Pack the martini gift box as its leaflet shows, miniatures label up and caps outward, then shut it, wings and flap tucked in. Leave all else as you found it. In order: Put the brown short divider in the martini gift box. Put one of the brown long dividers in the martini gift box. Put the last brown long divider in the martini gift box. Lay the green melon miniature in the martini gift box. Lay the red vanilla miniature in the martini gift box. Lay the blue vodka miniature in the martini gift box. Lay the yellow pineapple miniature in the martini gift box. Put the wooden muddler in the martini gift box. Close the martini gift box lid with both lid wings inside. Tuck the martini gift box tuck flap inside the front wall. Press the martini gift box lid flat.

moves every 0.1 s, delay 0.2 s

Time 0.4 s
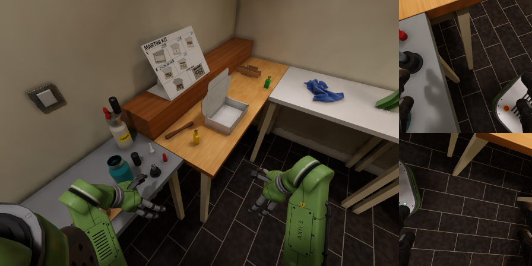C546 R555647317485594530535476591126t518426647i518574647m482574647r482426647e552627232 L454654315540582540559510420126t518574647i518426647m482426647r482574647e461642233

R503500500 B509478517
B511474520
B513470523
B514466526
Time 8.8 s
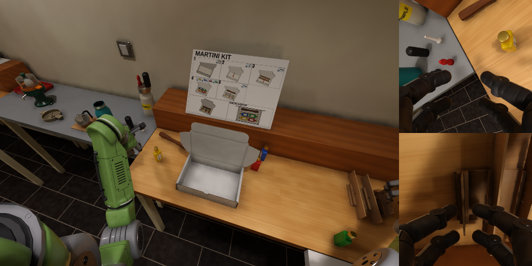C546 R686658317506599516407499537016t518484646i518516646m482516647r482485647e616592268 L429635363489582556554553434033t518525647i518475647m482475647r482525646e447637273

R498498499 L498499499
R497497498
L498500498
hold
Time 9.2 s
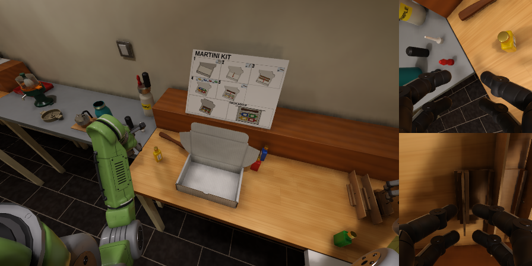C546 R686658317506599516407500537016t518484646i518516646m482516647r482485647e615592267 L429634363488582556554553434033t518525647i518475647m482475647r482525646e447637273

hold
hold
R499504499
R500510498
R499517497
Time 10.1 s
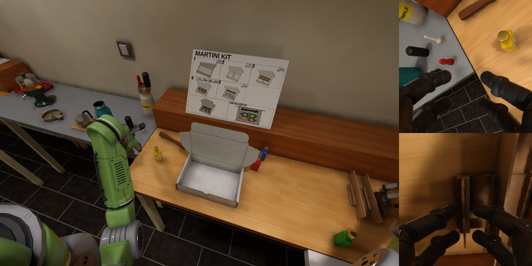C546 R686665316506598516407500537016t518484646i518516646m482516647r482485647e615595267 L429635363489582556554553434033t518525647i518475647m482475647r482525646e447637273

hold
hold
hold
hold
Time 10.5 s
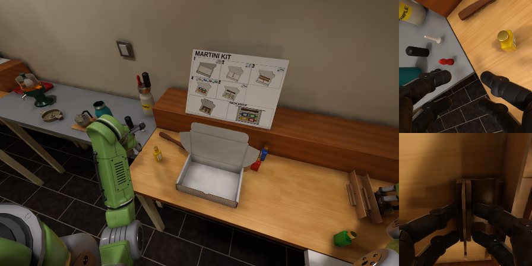C546 R686668316507598517407500537016t518484646i518516646m482516647r482485647e615597267 L429635363489582556554553434033t518525647i518475647m482475647r482525646e447637273

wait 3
Rt500505500i500495500m500495500r500505500
hold
Rt500505500m500495500r500505500
Rt500505500i500495500m500495500r500505500
Rt500505500i500495500m500495500r500505500
Rt500505500i500495500m500495500r500505500
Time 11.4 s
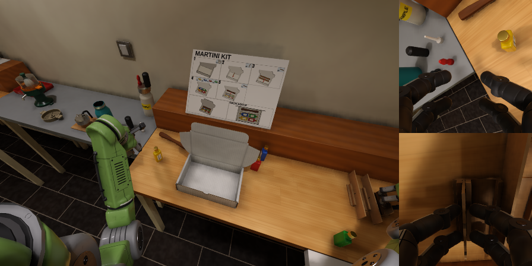C546 R686668316507598517407500537007t518489646i518512647m482512647r482489647e615597267 L429635363489582556554553434033t518525647i518475647m482475647r482525646e447637273

Rt500501500i500495500m500495500r500505500
Rt500506497i500491496m500491496r500509496
Rt500512493i500482490m500482490r500518490
Rt500517490i500477486m500476485r500524485
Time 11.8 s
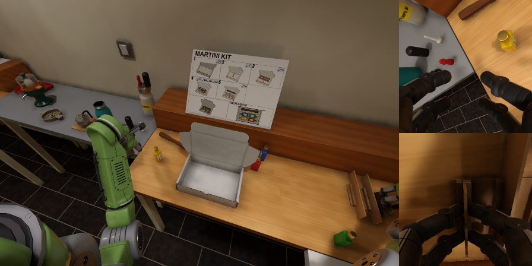C546 R686668316507598517407500537000t518492647i518508647m482508648r482492647e615597267 L429635363489582556554553434033t518525647i518475647m482475647r482525646e447637273

R499491499t500516491
R499478499m500477487r500523487
R498464497t500515492
R497453495
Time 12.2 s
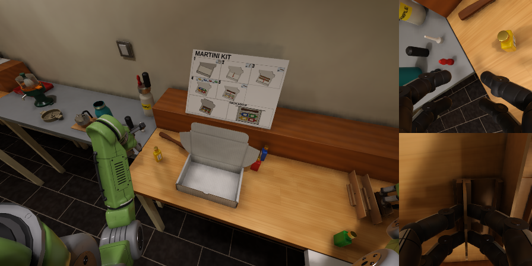C546 R686668316507598517407500537000t518493646i518507646m482507646r482494646e615597267 L429635363489582556554553434033t518525647i518475647m482475647r482525646e447637273

R492455485
R484467470
R471483469499499501500
R457492483 L499499499
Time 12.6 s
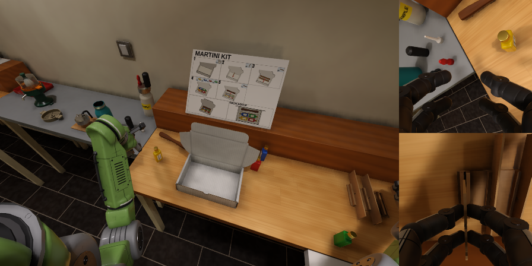C546 R685651313507598517407501537000t518494646i518507646m482507646r482494646e613593265 L429635363489582556554553434033t518525647i518475647m482475647r482525646e447637273

R447498498
R443500507499499501500
R443500511
R444500511
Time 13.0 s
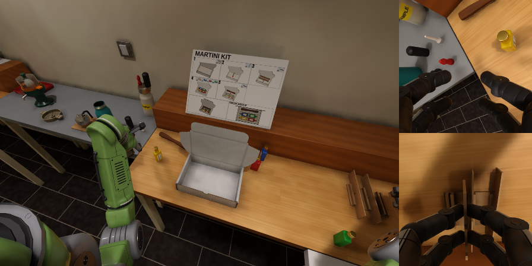C546 R669646306508598517407501536000t518494646i518507646m482507646r482494646e599602258 L429634363488582556554553434033t518525647i518475647m482475647r482525646e447637274

R444500511500499502500
R445500510
R444500510500499501500
R444501511
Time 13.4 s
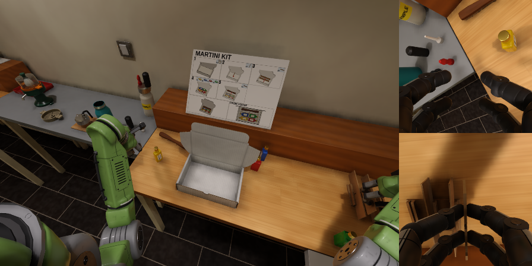C546 R646646310507598517407501535000t518494646i518507646m482507646r482494646e583608255 L429635363489582556554552434033t518525647i518475647m482475647r482525646e447637273

R444501511499499501500
R444501511
R444500511500499502500e478511494 Le500499501
R445500511500498501500e481512495
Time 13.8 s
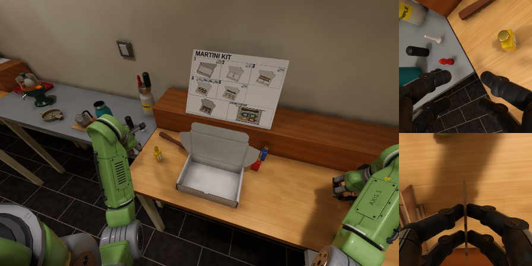C546 R626646314507598517406501535000t518494646i518507646m482507646r482494646e570612251 L429635363489582556554553434033t518525647i518475647m482475647r482525646e447637274

R445501511e482510496 Le500500501
R444500511
R444500511
R445500510500499502500
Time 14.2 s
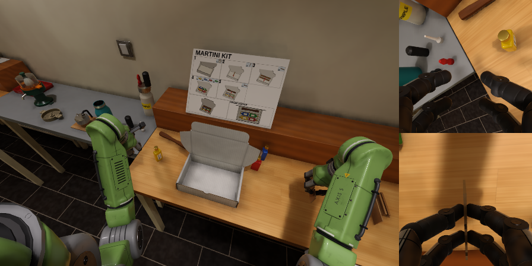C546 R600645320507598517406501533000t518494646i518507646m482507646r482494646e561616248 L429634363489582556554552434033t518525647i518475647m482475647r482525646e447636274

R445500510
R445501510500499501500
R445501511e489498503
R445500511
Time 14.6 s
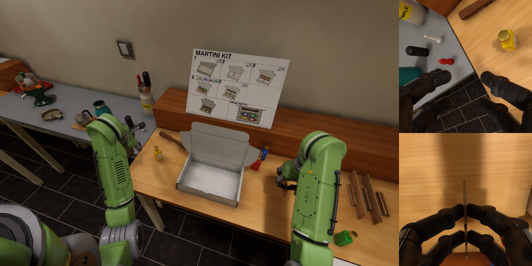C546 R577645324506598517405501533000t518494646i518507646m482507646r482494646e556617247 L429634363489582556554552434033t518525647i518475647m482475647r482525646e448636274

R446499510500499501500
R446500510
R446500510
R446499510501499501500
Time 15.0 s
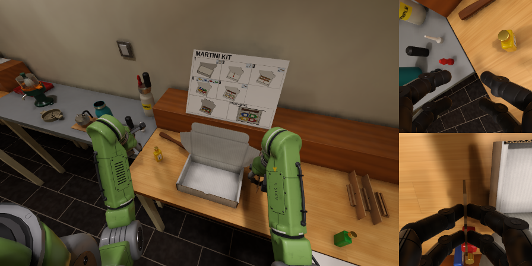C546 R557646328507598517405501532000t518494646i518507646m482507646r482494646e551618249 L429635363489582556554552434033t518525647i518475647m482475647r482525646e448636273

R446499510
R446499510
R448505510500499501500
R452515509
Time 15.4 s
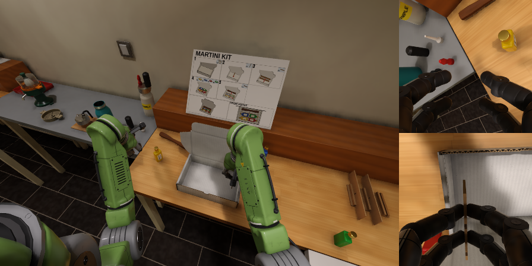C546 R531646333506598517405501531000t518494646i518507646m482507646r482494646e545618255 L429635363489582556554552434033t518525647i518475647m482475647r482525646e448636273

R465521506
R484522503
R496517500
R501508499
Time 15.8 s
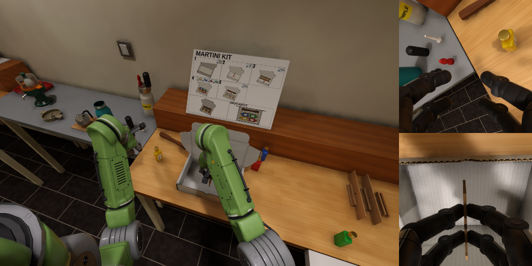C546 R512651337507598516405501530000t518494646i518507646m482507646r482494646e537620262 L429635363489582556554552434033t518525647i518475647m482475647r482525646e448636273

hold
hold
hold
hold
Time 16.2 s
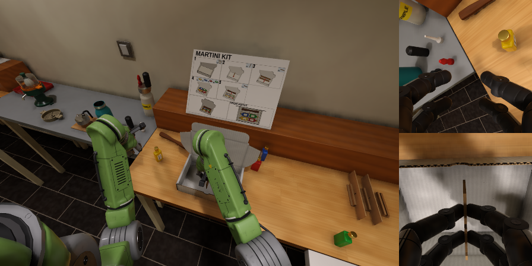C546 R510656337506598517405500530000t518494646i518507646m482507646r482494646e537623262 L429635363489582556554552434033t518525647i518475647m482475647r482525646e448636273

R501500499
R503500499
R503500499
hold
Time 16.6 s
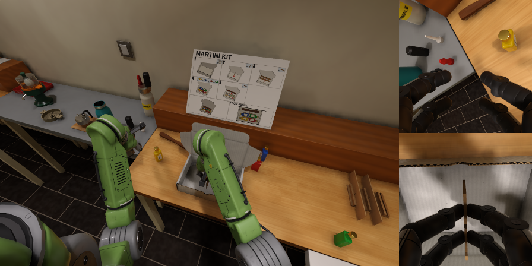C546 R511656337506598517405500530000t518494646i518507646m482507646r482494646e537623262 L429635363489582556554552434033t518525647i518475647m482475647r482525646e448636273

hold
R502505499e502501499
R502511498e502503496
R502518498500499500500
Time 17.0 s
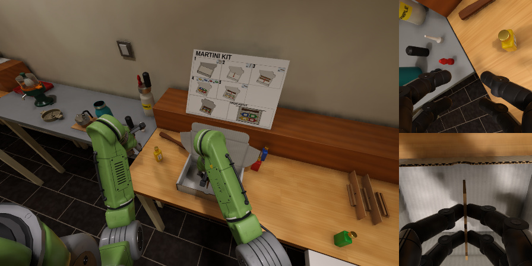C546 R511656338505598517405500530000t518494646i518507646m482507646r482494646e537623262 L429635363489582556554552434033t518525647i518475647m482475647r482525646e448636273

R501522498
R501521499
R501517499
R501512499
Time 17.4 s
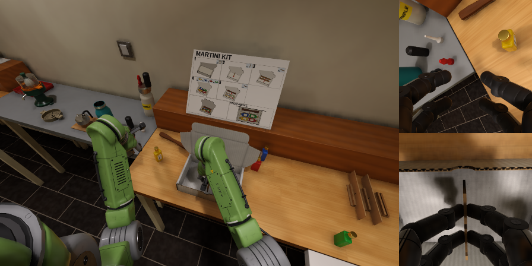C546 R511665337506598516404500529000t518494646i518507646m482507646r482494646e538626260 L429635363489582556554552434033t518525647i518475647m482475647r482525646e448636273

R500508498
hold
hold
R501500499
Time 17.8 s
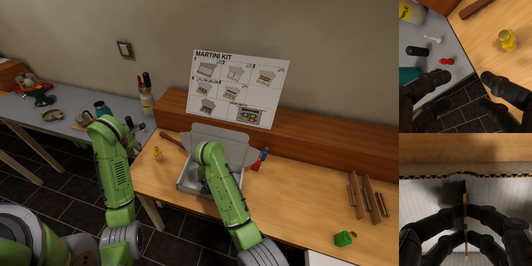C546 R511669337506598517404500529000t518494646i518507646m482507646r482494646e538628259 L429635363489582556554552434033t518525647i518475647m482475647r482525646e448636273

hold
Rt500511495i500483491m500483491r500518491
Rt500504498i500494497m500494497r500506497
Rt500499500i500501500m500501500r500499500
Rt500499500i500501500m500501500r500499500
Rt500498500i500501500m500501500r500498500
Rt500498500i500502500m500502500r500498500
Rt500494500i500506500m500506500r500494500
Rt500493500i500507500m500507500r500493500
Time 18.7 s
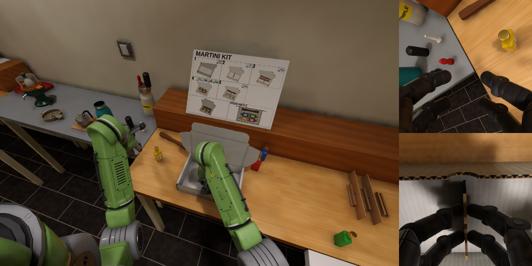C546 R512669337505598517404500529001t518492646i518509646m482509646r482492646e538628259 L429635363489582556554552434033t518525647i518475647m482475647r482525646e448636273

Rt500495500
Rr500497500
R500497499
R500485498
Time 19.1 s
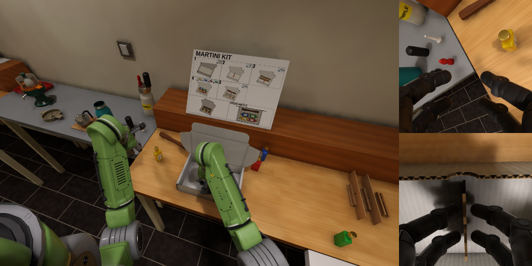C546 R512670337505598517404500529014t518485646i518515646m482515646r482485646e538629259 L429635363489582556554552434033t518525647i518475647m482475647r482525646e448636273

R501472497
R507460496
R516456495499501500500
R532465495498501501500
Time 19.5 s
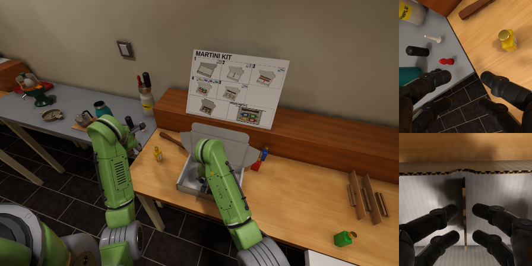C546 R511664337505598517404500529015t518484646i518516646m482516646r482484646e538626259 L429635363489582556554552434033t518525647i518475647m482475647r482525646e448636273

R546481495
R554493496498501500500
R557498496498501500500
R557500495498501500500
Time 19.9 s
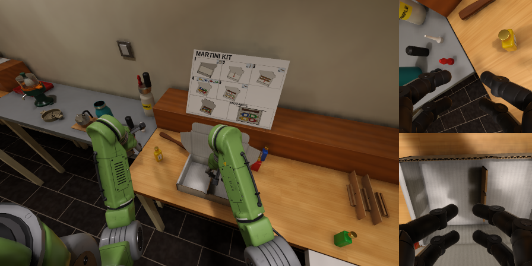C546 R523650335504599516405499530015t518484646i518516646m482516646r482484646e542620259 L429635363489582556554552434033t518525647i518475647m482475647r482525646e448636273

R557500495498501500500
R556500495498501500500e515493496 Le500501501
R556500495498501500500
R555499495498501499500
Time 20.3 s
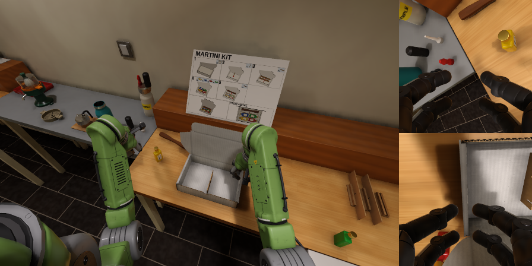C546 R543650334503599513405499531015t518484646i518516646m482516646r482484646e549619256 L429635363489582556554552434033t518525647i518475647m482475647r482525646e448636273

R555499495498501499500
R555500495498501500500
R555500496
R555499495499501500500
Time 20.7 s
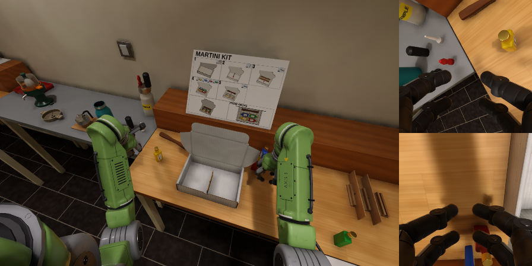C546 R570650332503599510405499532015t518484646i518516646m482516646r482484646e556617256 L429635363489582556554552434033t518525647i518475647m482475647r482525646e448637273

R555499495
R555499495498501499500
R555499495498501499500
R555499496498501500500
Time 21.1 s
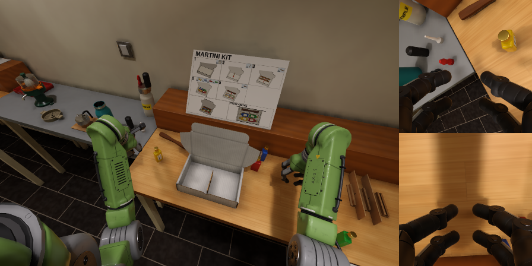C546 R593650331501600508406499533015t518484646i518516646m482516646r482484646e564614259 L429635363489582556554552434033t518525647i518475647m482475647r482525646e447637273

R555499496
R555499495499501499500
R555499495499501499500e530487513
R554499496499501500500e532485513
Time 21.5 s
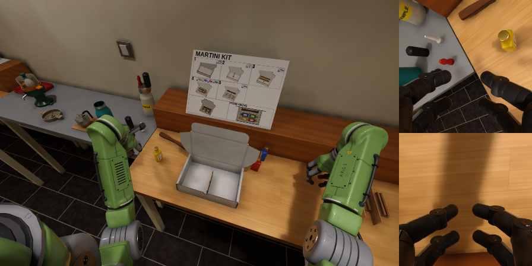C546 R616650329500600505406499534015t518484646i518516646m482516646r482484646e575610265 L429635363489582556554552434033t518525647i518475647m482475647r482525646e447637273

R554499496499501499500e533484513
R554499495499501499500
R554499496499501499500
R551506496499501499500
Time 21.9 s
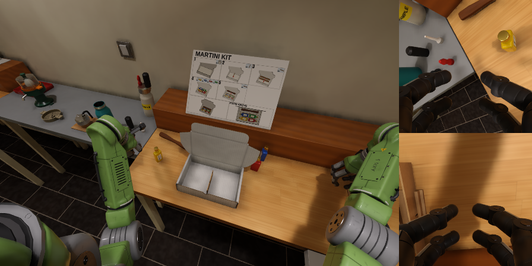C546 R639650328500600503407499536015t518484646i518516646m482516646r482484646e588604271 L429635363489582556554552434033t518525647i518475647m482475647r482525646e447637273

R545514496
R528519498500500499500
R511518500
R500511500
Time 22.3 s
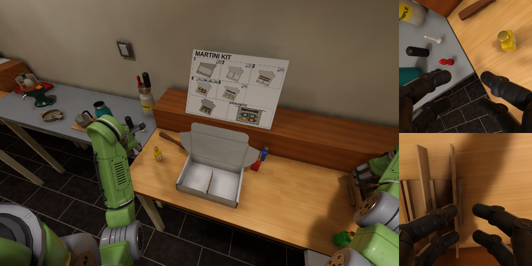C546 R659652326499600500407499537015t518484646i518516646m482516646r482484646e603596275 L429635363489582556554553434033t518525647i518475647m482475647r482525646e447637273

R498503500
hold
hold
hold
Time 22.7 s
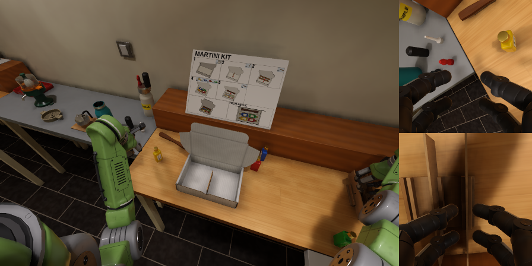C546 R664658326500600500407500536015t518484646i518516646m482516646r482484646e605597276 L429635363489582556554553434033t518525647i518475647m482475647r482525646e447637273

hold
R498499499
R497498499
hold
